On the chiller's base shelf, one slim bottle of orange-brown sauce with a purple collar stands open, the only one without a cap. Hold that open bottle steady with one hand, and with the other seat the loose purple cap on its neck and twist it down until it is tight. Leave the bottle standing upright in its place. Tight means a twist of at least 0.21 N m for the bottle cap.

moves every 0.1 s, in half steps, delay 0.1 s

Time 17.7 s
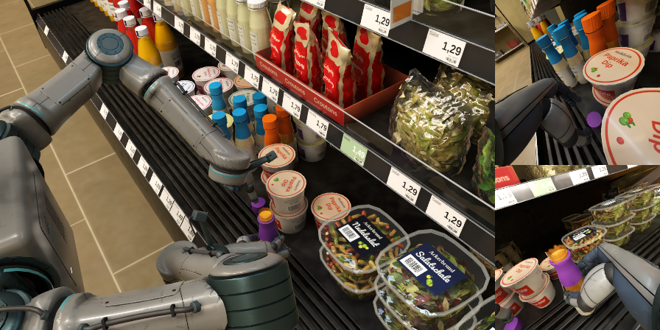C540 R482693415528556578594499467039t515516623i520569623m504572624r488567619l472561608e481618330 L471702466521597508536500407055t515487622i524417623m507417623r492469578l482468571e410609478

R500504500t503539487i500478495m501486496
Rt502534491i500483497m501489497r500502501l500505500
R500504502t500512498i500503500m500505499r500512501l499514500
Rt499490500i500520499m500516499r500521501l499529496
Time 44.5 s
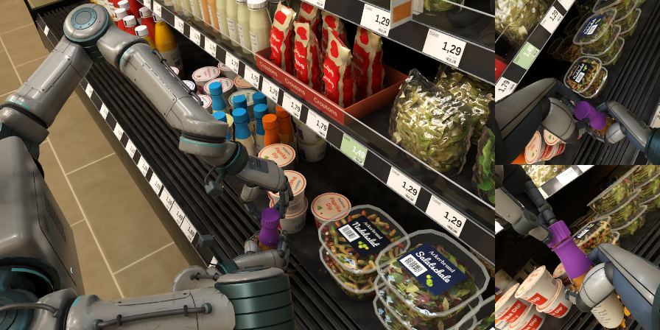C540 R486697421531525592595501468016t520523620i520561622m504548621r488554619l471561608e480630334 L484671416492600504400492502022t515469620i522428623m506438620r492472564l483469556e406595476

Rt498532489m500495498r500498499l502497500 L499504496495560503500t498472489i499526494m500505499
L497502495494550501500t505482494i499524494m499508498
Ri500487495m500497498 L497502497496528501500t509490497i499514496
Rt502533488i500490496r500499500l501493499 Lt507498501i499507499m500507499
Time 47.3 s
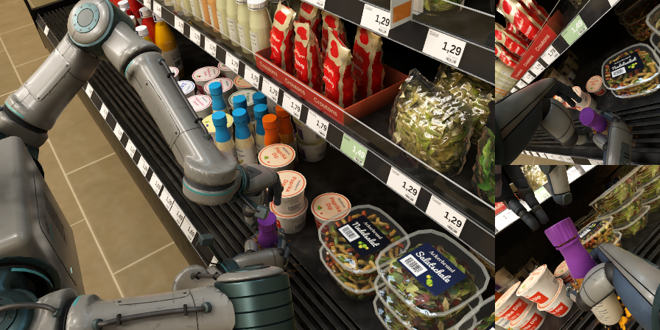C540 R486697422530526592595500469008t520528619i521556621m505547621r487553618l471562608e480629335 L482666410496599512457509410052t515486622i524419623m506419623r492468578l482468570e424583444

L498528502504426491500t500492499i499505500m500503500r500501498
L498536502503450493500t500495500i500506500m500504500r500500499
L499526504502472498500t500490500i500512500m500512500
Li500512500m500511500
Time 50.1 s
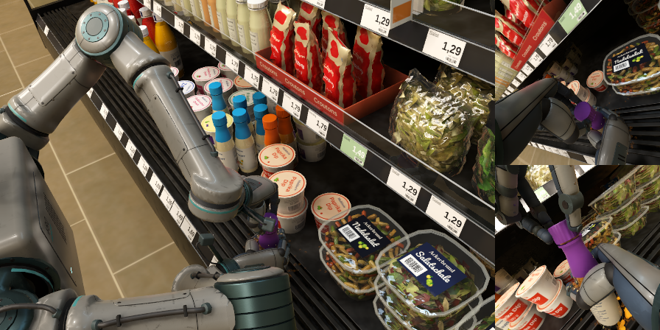C540 R486696422530526592595500469006t519529619i521555621m504547621r488553618l471562608e480629334 L481672411496599512449509415025t521474621i524430623m505439621r492471564l483469556e425585445

Rt494524492m500497498l506493499 Lt498492498i499506499m500502499
Lt501501500i500499500m500499500r499500500
Lt501503500i500497500m500497500r499500500
Lt500505500i500495500m500495500r500500499
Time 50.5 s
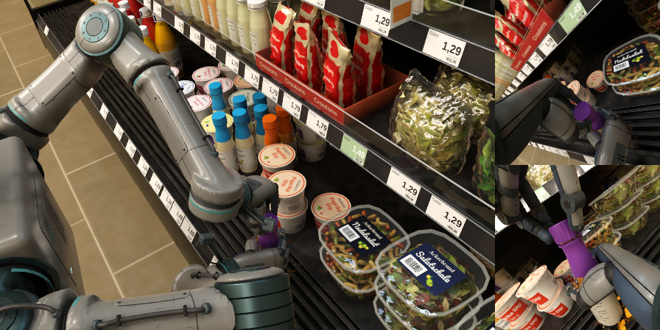C540 R486696422530526592595500469006t519530619i521555621m504547621r488553618l472562608e480629334 L481672411496599512448508415029t522477622i524428623m505438621r491472565l483469556e425585445

Rm500498499r501495498l504491499 Lt496512500i500489499m501483501r500499506l500501505
Lt495509500i500492499m501480501r500499507l500500508
Lt495505500i500496499m501485501r500499505l500500508
Lt497500500m501496501r500499503l500498508
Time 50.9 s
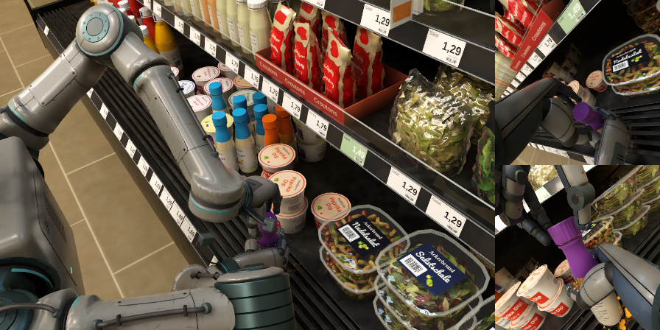C540 R486696422530526592595500469007t518529619i521555621m504548621r488553618l471562608e480629334 L482672411496599512448508415052t517486622i524419623m506419622r492471571l483470563e425585445

Ri500493498m500499500 Li500501500r500499503
Lr500499503l500499505
Lt499500500r500499503
Rt501528489i498483493m501492496r500499500l501495499 Lr500499503l500499502
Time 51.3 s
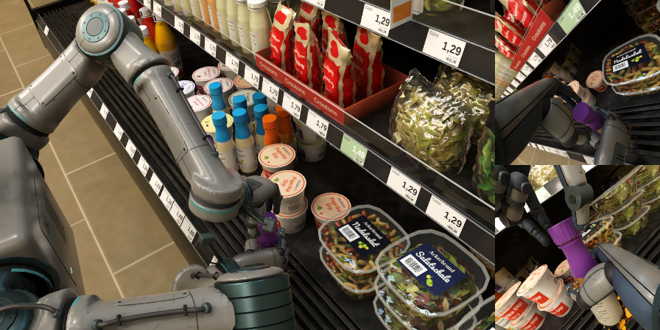C540 R486696422530526592595500469008t518529619i522557621m504548622r488553618l472562608e480629335 L482672411496599512448508415051t516485622i524420623m507420623r492469575l482469568e425585445

Ll500499502
Ll500499502
hold
L500496500500496500500t500504500i500496500m500496500
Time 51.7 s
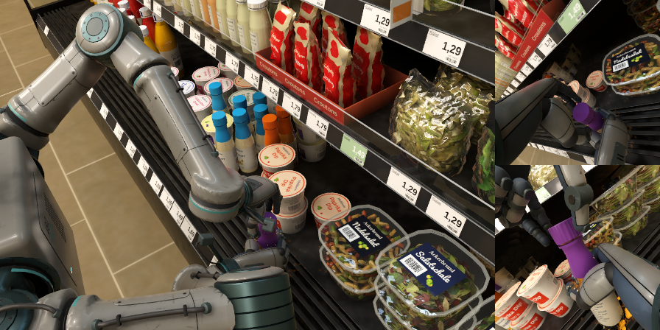C540 R486696422530526592595500469003t520530619i519551619m503547621r488553619l470562608e480629334 L482672411496599512448508415051t515485622i524420623m507420623r492468578l482468570e425585445

Rr500497499l503494499 L500482500500488500500
L499470504500478500500
L490464522500472498500
R500506500500502500500l502496499 L479464543497472495500
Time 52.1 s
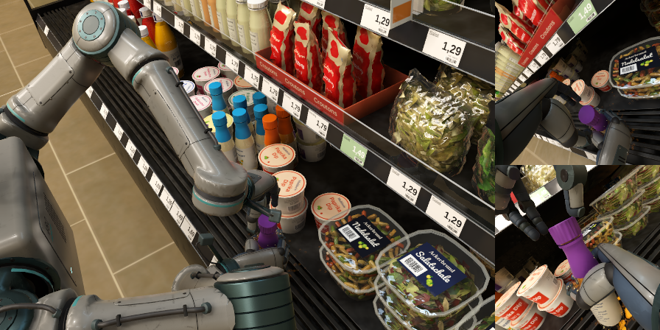C540 R486696422530526592595500469003t520530619i519551619m503547621r488553619l470562608e480629334 L481666413495599511461508408058t515489622i524416623m507416623r492468578l482468570e424582445

R497506505494502499500 L467470564494478493500
R496508509489500498500 L458478581494484491500
R496508511489500496500l502499500 L455484587494488489500
R496508509487500497500 L455488587494490489500e427502579
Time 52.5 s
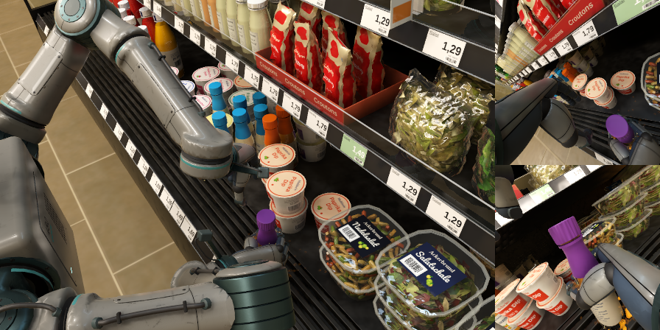C540 R485697424530531590595495470003t520530619i519551619m503546621r488553619l471562608e480628337 L472661429501600506475506403058t515489622i524416623m507416623r492468578l482468570e411578459

R496508509487500497500 L455492587494490491500e420508576
R496508509489500496500l501496499 L456492589494490491500e413510570
L455490587494492489500
L455492585496492489500
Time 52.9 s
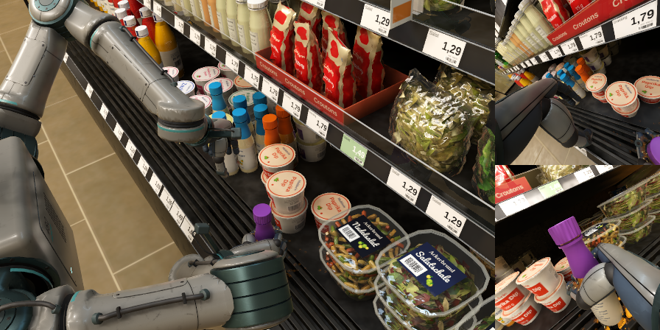C540 R485698426531538587595491470003t520531619i519551619m503546621r488553619l471562608e479627340 L463659449509600501482503402058t515489622i524416623m507416623r492468578l482468570e391581476

R500506498500502500500l501499500 L458494583496492491500
L463494575494494493500
L469494558496494493500
Rt499517494i501492497m501496498r500498499l500499500 L480496539499496494500
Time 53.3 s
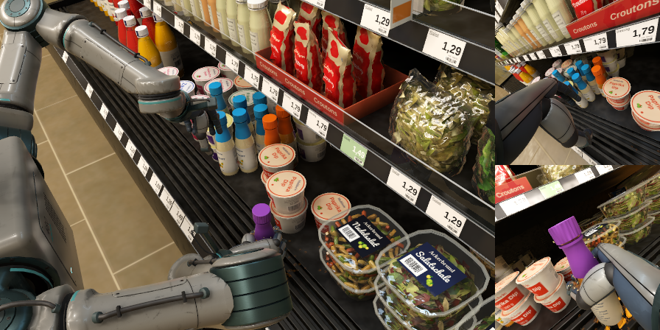C540 R485698426532538587595490470002t520531618i519551619m503546621r488553619l471563608e479627340 L455657464516599498486500401058t515489622i524416623m507416623r492468578l482468570e375586483

Rt500504499i500498499m500499499r500499500 L492500518
Rt500498500i500502500m500502500r500502500l500502500
Rt500498500i499504500m499504500r500504500l500504500 L502500500
Rt499495500i499508501m499508500r500506500l499507500
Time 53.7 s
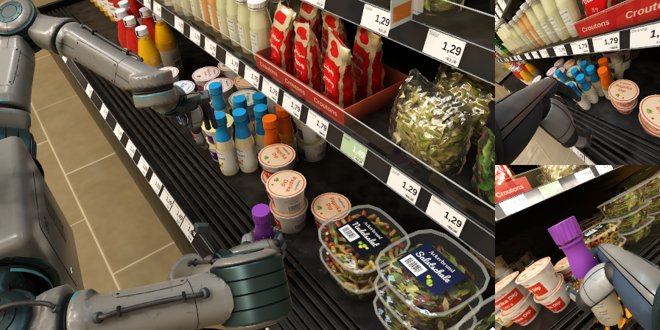C540 R484698425532538587595490470008t521527619i519553619m503548621r487555619l471565608e479628340 L454657467517598498487500401058t515489622i524416623m507416623r492468578l482468570e368589485

R502502500t496480503i500526504m498534501r500524501l500517499
Rt495468502i501539502m499542502r498534501l500524496
Rt495467499i502528501m500533501r499529500l501517497
Rt497476497i502516499m502515500r501516499l502510497
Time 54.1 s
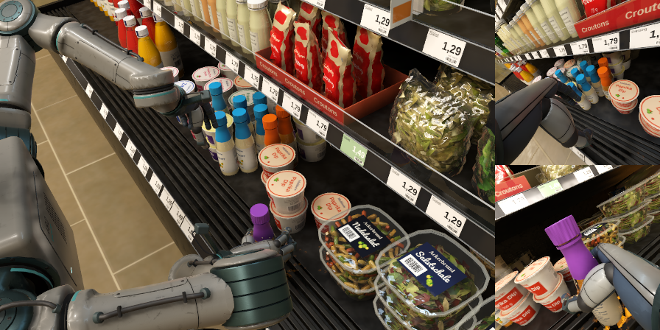C540 R485698425532538587595491470074t516498621i519588622m501587623r486586620l471587605e479628340 L454657467517598498487500401058t515489622i524416623m507416623r492468578l482468570e368589485

Rt499487497m503506500r502507499l501506498
R499500496498500502500t499494499i501503500m502504500r501504500l501505498
R493496485495502505500t500505502i501502500r500503500e503498485
R489490476492506510500t500511503l500502499
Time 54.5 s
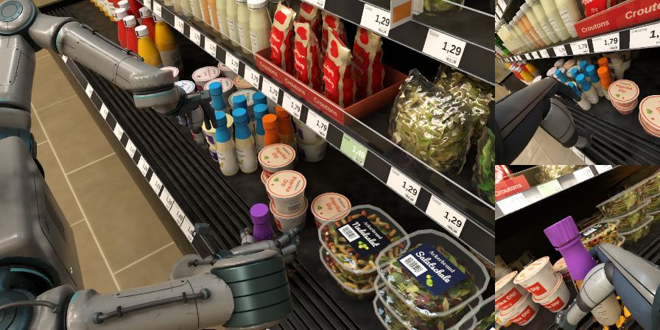C540 R484698424531540586595492469091t514487619i521593622m503593623r488594620l472593603e480627338 L454657467517598498487500401058t515489622i524416623m507416623r492468578l482468570e368589485

R488484472490510512500t501514503
R485482470488510513500
R486482474488510513500
R488486480490508512500t500502500
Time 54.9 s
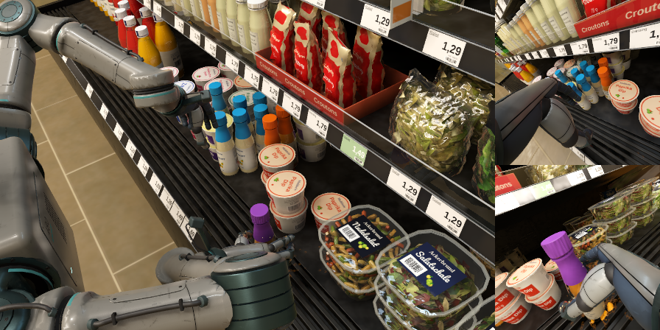C540 R481695418533548581593497463079t515500622i521594622m503594623r487594620l472594602e480624335 L454657467517598498487500401058t515489622i524416623m507416623r492468578l482468570e368589485

R494492489493504508500
hold
hold
hold
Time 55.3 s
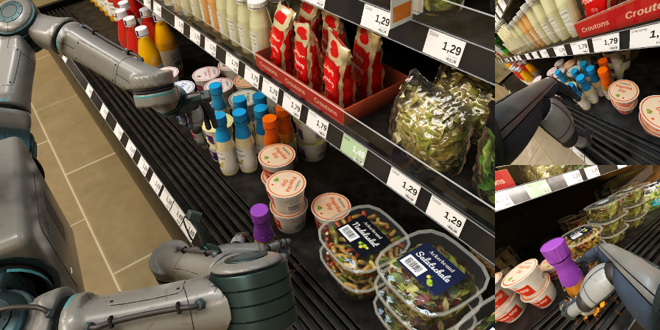C540 R480694416533553578592500461078t515501622i521594622m503594623r487594620l472594602e481621333 L454657467517598498488500401058t515489622i524416623m507416623r492468578l482468570e368589485

hold
R496500501t500501500r500496500l500497501
R494498499t500509500i500496501m501497500r500494500l500495502
R494498499t500504500m501495500r500496500l500497501
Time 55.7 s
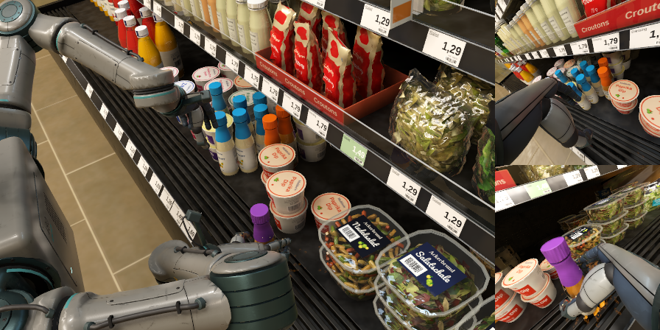C540 R479693416533553578592500461075t515503622i521593622m504593623r487591620l472592603e481621334 L454657467517598498487500401058t515489622i524416623m507416623r492468578l482468570e368589485

R498500500t500504500i500495501r500496500
Rt500502500i500495501m500495500r500495500l500498501
Ri500495500m500495500l500500501
Rt500502500i500496500m500495500r500495500
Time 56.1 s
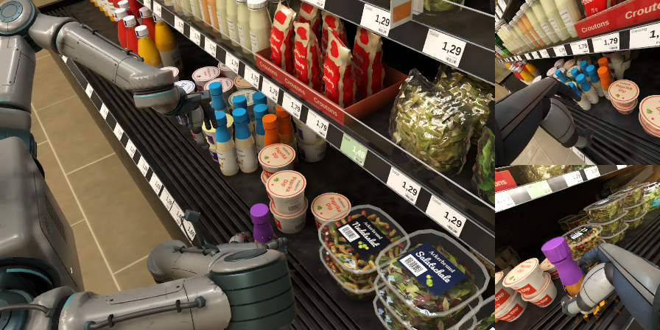C540 R479693416533553578592500461064t515508622i521586623m504587623r487585620l472589604e480621334 L454657467517598498487500401058t515489622i524416623m507416623r492468578l482468570e368589485

Rt500502500i500497500m500495500r500495500l500497501
Rt500503500i500495500m500495500r500495500l500496501
Rt500503500i500495500m500495500r500495500l500496501
Rt500503500m500495500r500495500l500497501
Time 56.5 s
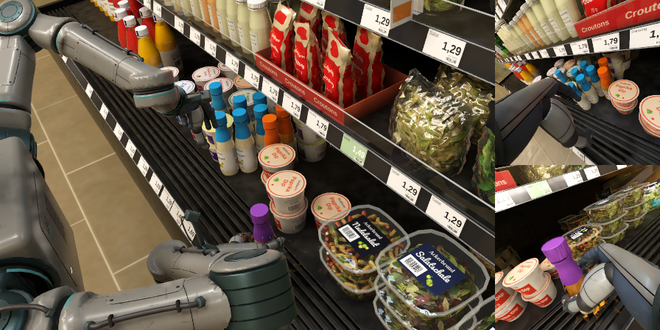C540 R479693416533553578592500461056t515510622i521582623m504582623r487580620l472586605e480621334 L454657467517598498487500401058t515489622i524416623m507416623r492468578l482468570e368589485

Rt500503500i500496500m500495500r500495500l500500501
Rt500504500i500495500m500495500r500495500
Rt500504500i500495500m500495500r500495500l500497501
Rt500504500i500495500m499500500r500494500l500496501
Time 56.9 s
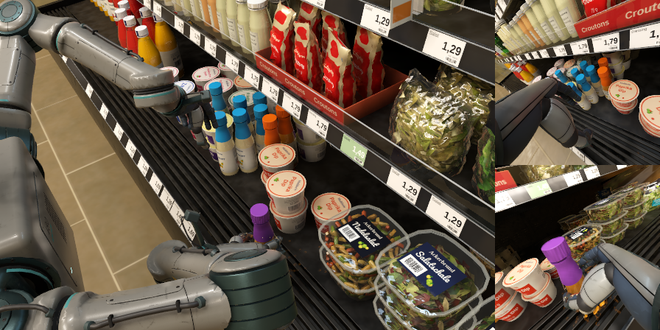C540 R479693416533553578592500461047t515514622i521576623m504576623r488574620l472586605e480621334 L454657467517598498487500401058t515489622i524416623m507416623r492468578l482468570e368589485

Rt500499500i500495500r500494500l500495501
Ri500495500m500501500r500494500l500495501
Rt500509498m500497499r500498500l500490501
Rt501525494i500491498m501493498l500491501
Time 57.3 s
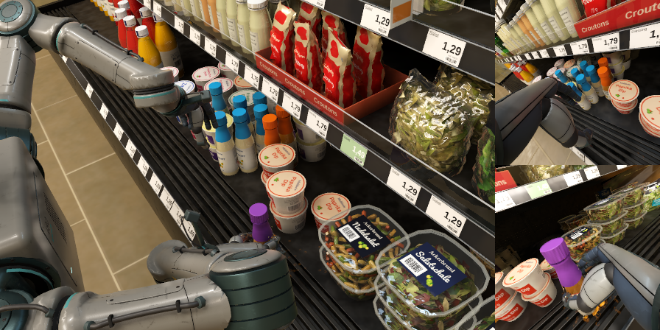C540 R479693416533553578592500461045t516513622i521571623m504576623r487569620l472578607e480621334 L454657467517598498487500401058t515489622i524416623m507416623r492468578l482468570e368589485

Rt502537489i499485497m500489498r500501500
Rt502536489i499482496m500490498r500496499
Ri499479495m500488497r501492498l500497500
R500498500
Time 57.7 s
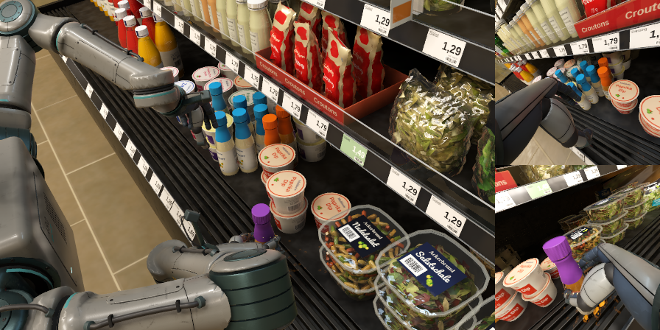C540 R479693416533553578592500461040t516519622i521573623m504575623r487570620l473571608e480621334 L454657467517598498487500401058t515489622i524416623m507416623r492468578l482468570e368589485

R500494500t502533488
R500490500t502534488
R500488500
R500492500
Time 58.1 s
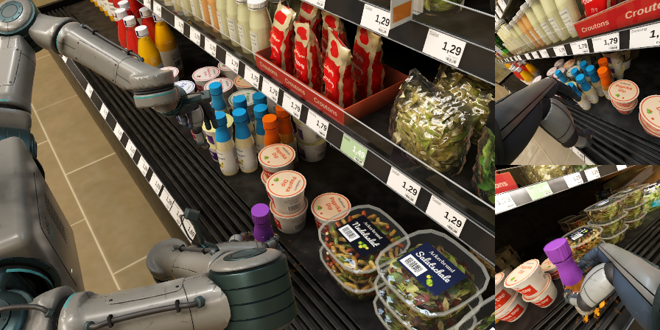C540 R479692416533553578592500461039t516519622i521572623m504574623r488568619l473569608e481620333 L454657467517598498487500401058t515489622i524416623m507416623r492468578l482468570e368589485

hold
hold
hold
R505490503
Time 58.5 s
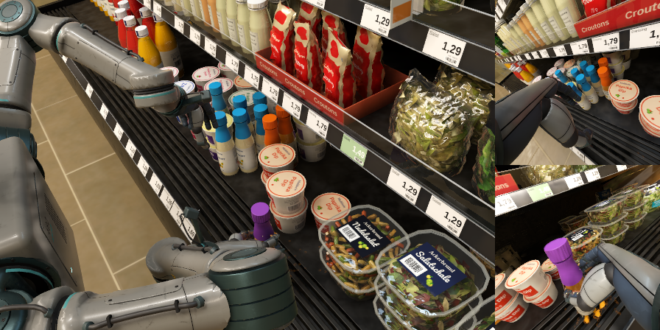C540 R479692416533553578592500461039t516519622i521572623m504574623r488568619l473569608e481620333 L454657467517598498487500401058t515489622i524416623m507416623r492468578l482468570e368589485

R514484507498500498500
R525476513494500499500
R535470519494500501500
R541466522496500501500t501533488m501488497
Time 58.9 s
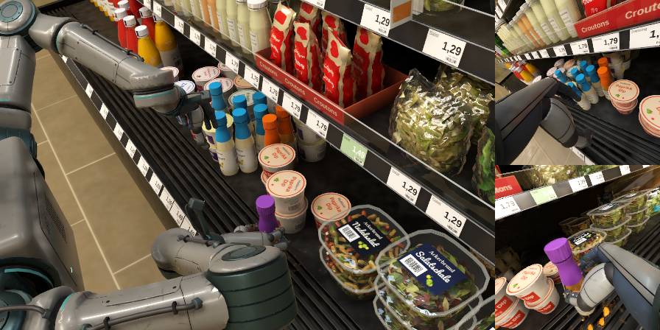C540 R484687419533556576592499461039t516519622i521572623m504574623r488568619l473569608e481617331 L454657467517598498487500401058t515489622i524416623m507416623r492468578l482468570e368589485

R548464522
R551462526e499494486
R549464526e501496485
R551468526e500498492 Le501504504
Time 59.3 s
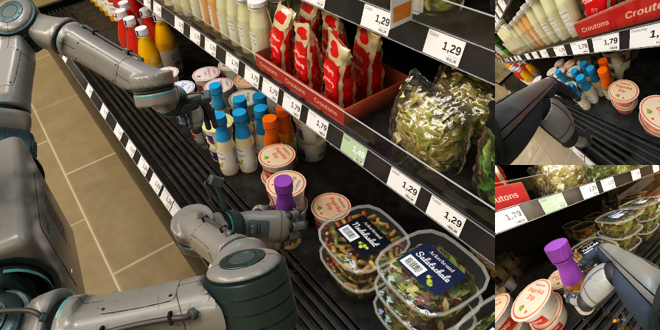C540 R494680424533556576592499461039t516519622i521571623m504574623r488568619l473569608e481615328 L454657467517598498488500401058t515489622i524416623m507416623r492468578l482468570e368589485

R553472526e499498496
R553476528e499502504
R551480530e500504508
R549490528e500508510
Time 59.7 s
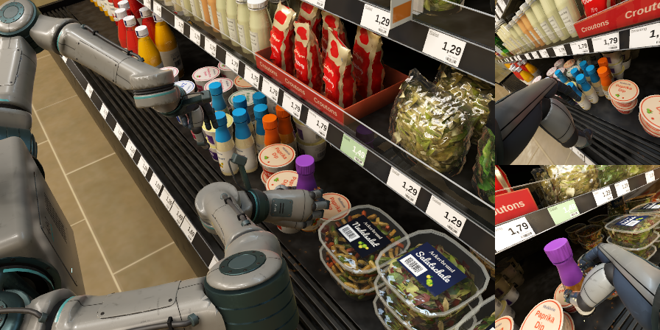C540 R507674431533556576592499461039t516519622i521571623m504574623r488568619l473569608e481615328 L454657467517598498487500401058t515489622i524416623m507416623r492468578l482468570e368590486

R547498529
R543502528
R538502525
R538502525
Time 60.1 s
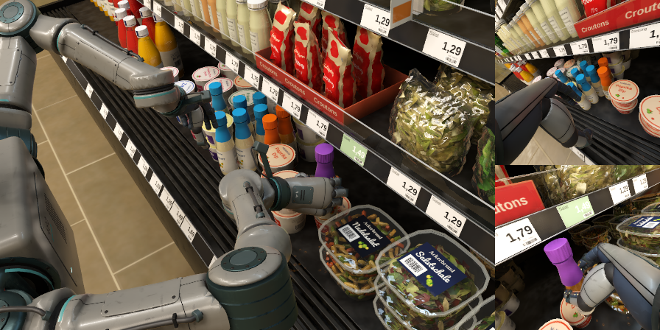C540 R516675437533556576592499461039t516519622i521571623m504574623r488568619l473569608e481618332 L454657467517598498487500401058t515489622i524416623m507416623r492468578l482468570e368590486

R536500525
R534500523500498500500
R536498525
R534498525
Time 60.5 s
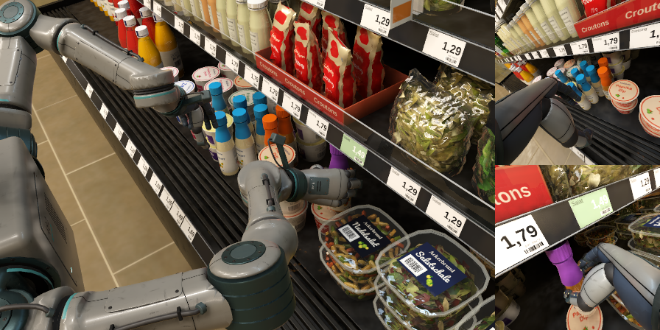C540 R525675443532556576592499462039t516519622i521571623m504574623r488568619l473569608e480620336 L454657467517598498487500401058t515489622i524416623m507416623r492468578l482468570e368590486

R534498527
R534498527
R533498528
R528502527502500498500t500533488m501488496r500495499e493524524
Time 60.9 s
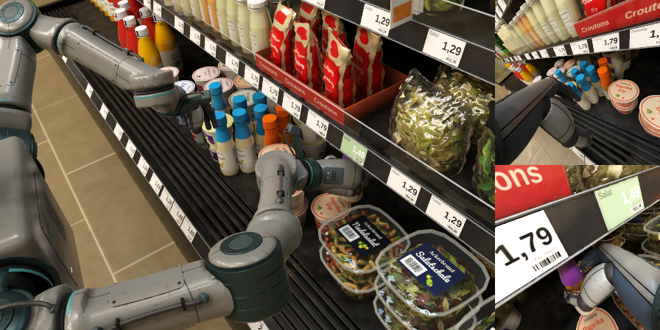C540 R532675449532556576592499462039t516519622i521571623m504574623r488568619l473569608e479622342 L454657467517598498488500401058t515489622i524416623m507416623r492468578l482468570e368590486

R524508528e491528524
R518520525e489522533
R509530521e489520533
R503540516502502498500e487528527
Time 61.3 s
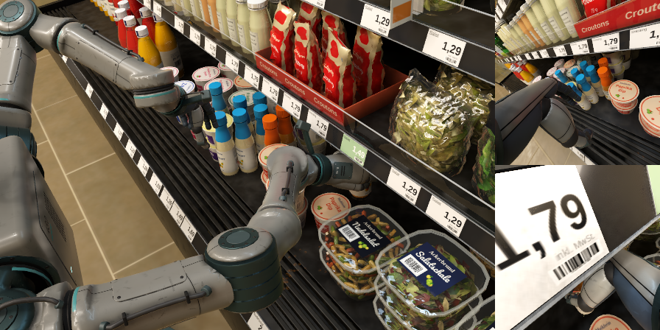C540 R536679455533556576592498462039t514518622i521571623m505574623r487569620l473569608e476628349 L454657467517598498488500401058t515489622i524416623m507416623r492468578l482468570e369590486

R503542512502504498500e487532523
R506536511500506498500
R515532511500506498500
R521528514500508502500
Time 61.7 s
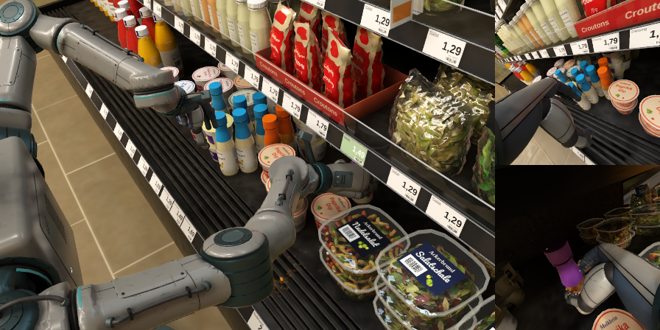C540 R538688457536555575591497459039t514518622i521571623m505574623r487569620l473569608e473635355 L454657467517598498488500401058t515489622i524416623m507416623r492468578l482468570e368590486

R527522513499510504500t503534488i500481496m500488496r501494498
R518518506
R506516501
R500510498
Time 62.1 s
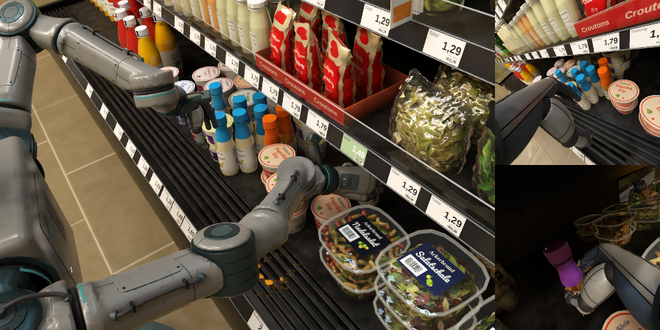C540 R542693459538556573589499455039t515518622i522571623m504574623r487569619l473569608e468639362 L454657467517598498487500401058t515489622i524416623m507416623r492468578l482468570e368590486

R498502500
Rt503534488r500496499
hold
Rt502526492i499486497m500491497r500497499
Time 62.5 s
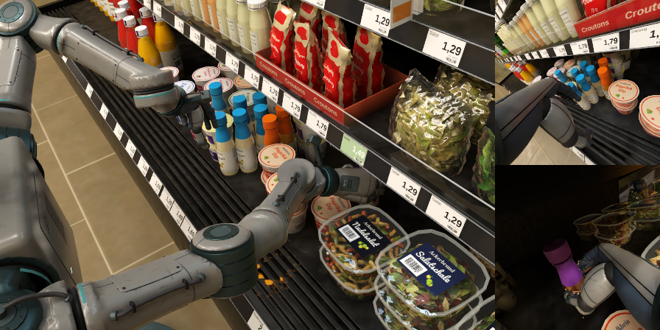C540 R542693459538556574589498455039t515518622i522571623m504574623r487569619l473569608e468639362 L454657467517598498487500401058t515489622i524416623m507416623r492468578l482468570e368590486

R500502500t500509498i500495499m500497499r500499500
Rt500499500i500501500m500501500r500501500l500501500
Rt499497500i500503500m500503500r500503500l500504500
Rt499496500i500505500m500505500r500505500l500506500
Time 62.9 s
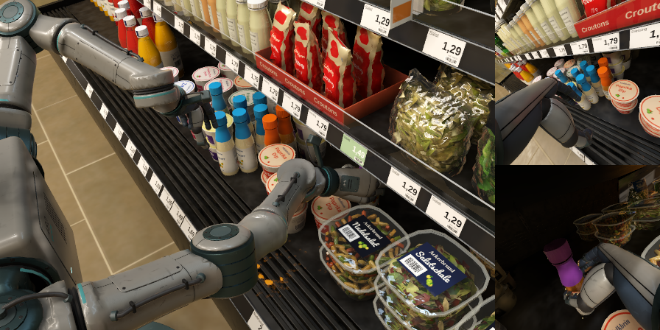C540 R542693459538556574589498455044t516516622i522573623m504576623r487570619l473570608e468639362 L454657467517598498487500401058t515489622i524416623m507416623r492468578l482468570e368590486

Rt499486499i500518499m500517500r501519500l500517497
Rt500482499i500523498m500522500r501522500l499522494
Ri500518498m500516500l500519494
Rt500493500r500511500
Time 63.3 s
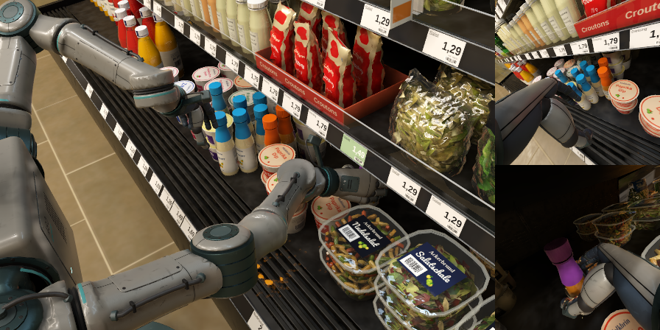C540 R542693459538556574589498455081t515499621i522595622m504596623r488591619l472592603e468639362 L454657467517598498488500401058t515489622i524416623m507416623r492468578l482468570e368590486

Rt500499501r500506500l500502499
R498498500t500497501i499503499m500504500r500508500l500503499
R488488501497500497500t500497500
R477478497496502491500m500503500
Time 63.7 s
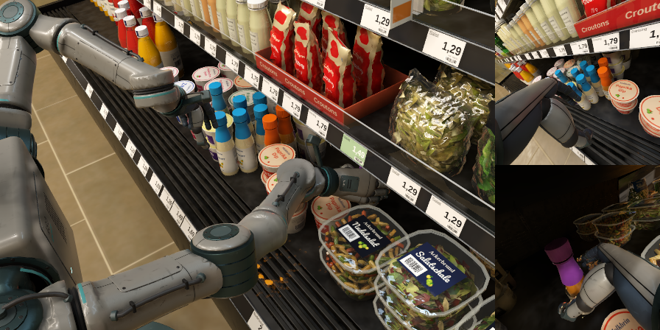C540 R541692459539556573589497455088t515495622i521599621m504600623r488600619l472597601e469638361 L454657467517598498487500401058t515489622i524416623m507416623r492468578l482468570e368590486

R470468492493500487500l499502499
R465462487491500488500
R456456477494500491500
R450456466495500495500
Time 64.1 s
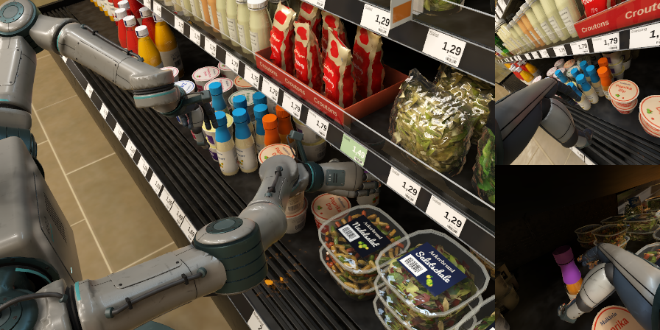C540 R535686457544556570588488455090t515495622i521599620m504601623r488602619l472599600e472632358 L454657467517598498487500401058t515489622i524416623m507416623r492468578l482468570e368590486

R447460454496500499500e526448447
R443466445497500503500e523452444 Le502500500
R441472437499500504500e520456440
R441478433501500506500
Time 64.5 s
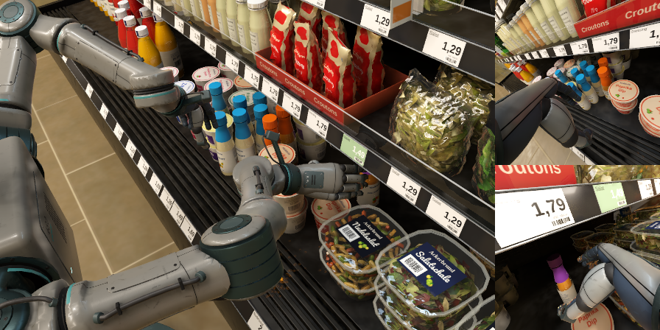C540 R521677444544558569588487455090t515495622i521599620m504601623r488602619l472599600e478619345 L454657467517598498487500401058t515489622i524416623m507416623r492468578l482468570e368590486

R440484429502500508500
R439486425502500508500
R439488423504500507500
R436488422504500509500
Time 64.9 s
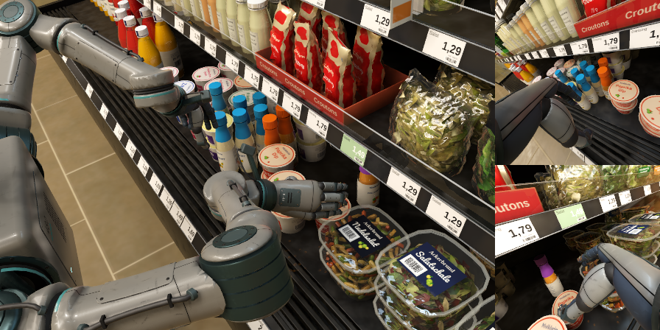C540 R507674428541559570589492455090t515495622i521599620m504601623r488602619l472599600e480611331 L454657467517598498487500401058t515489622i524416623m507416623r492468578l482468570e368590486

R439490423504500509500
R442490429504500507500e497486439
R453492441503500505500
R466494456503500505500
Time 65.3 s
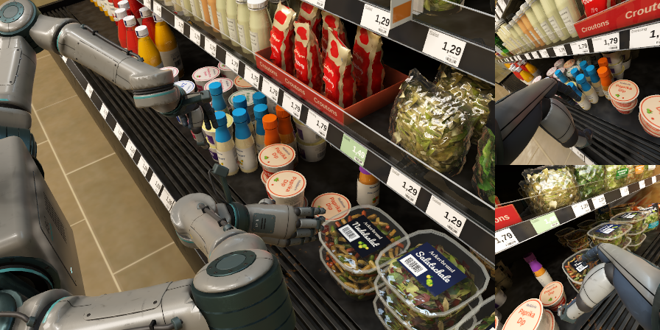C540 R494671412537559572589498455090t515495622i521599620m504601623r488602619l472599600e479607319 L454657467517598498487500401058t515489622i524416623m507416623r492468578l482468570e368590486

R481498478
hold
hold
hold
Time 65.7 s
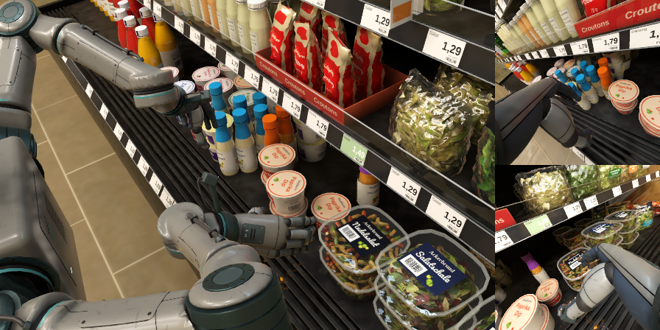C540 R492671409537559572589500455090t515495622i521599620m504601623r488602619l472599600e479606316 L454657467517598498488500401058t515489622i524416623m507416623r492468578l482468570e368590486

hold
hold
hold
hold
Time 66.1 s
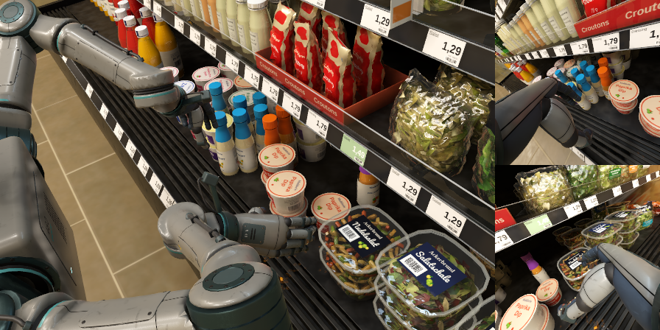C540 R492671410537559572589500455090t515495622i521599620m504601623r488602619l472599600e479606316 L454657467517598498487500401058t515489622i524416623m507416623r492468578l482468570e368590486

hold
hold
hold
hold
